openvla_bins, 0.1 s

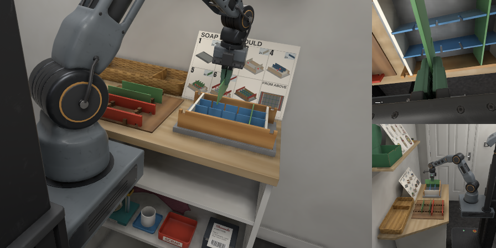R 126 -141 829, -11 87 49, 94 24 -23, 3. Base. Camera 415, 11 -88 -46

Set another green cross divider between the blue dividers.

139 135 129 128 128 128 1 128 128 128
